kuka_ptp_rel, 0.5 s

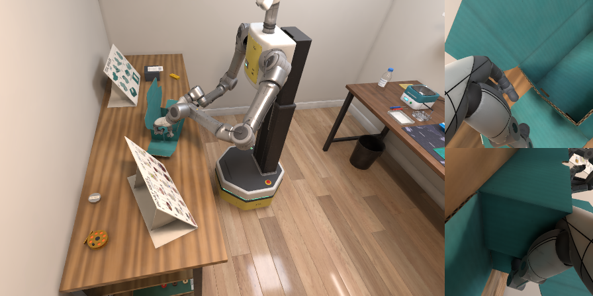R joints 7 15 -41 102 -27 -37 -25, 615 -86 44, 82 -32 -47, 37 93 3, 0, tips 18 41 122, 20 54 122, 7 49 68, -11 46 60. L joints 37 46 -50 106 40 -58 29, 656 176 87, 2 -2 -100, -85 52 -2, 22, tips 15 -24 122, 17 -77 124, 7 -47 80, -11 -44 71. Torso joints 744. Base. Camera 661 1278 1022, -22 -69 -69, -97 25 6

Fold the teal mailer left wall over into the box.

L: PTP_REL {A1 -4.26, A2 -4.81, A3 -1.82, A4 -7.85, A5 -6.36, A6 6.45, A7 -0.38}
L: GRIP(22.3)
